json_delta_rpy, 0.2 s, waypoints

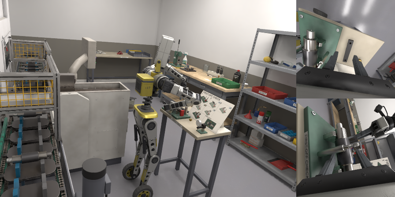R 325 57 82, 78 59 -22, 25 3 97, 64. L 469 167 124, 2 -14 -99, 98 19 -1, 46. Base. Camera -808 -1735 862, 39 86 -33, 92 -38 12

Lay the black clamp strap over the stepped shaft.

{"right": {"position": {"x": -15.9, "y": -12.3, "z": 12.0}, "rotation": {"roll": -0.5, "pitch": 4.2, "yaw": 3.0}}, "left": {"position": {"x": 16.0, "y": -31.7, "z": -31.8}, "rotation": {"roll": -2.6, "pitch": -1.1, "yaw": 0.0}}, "base": {"forward": -0.1, "left": 0.0, "turn_left": 0.0}}
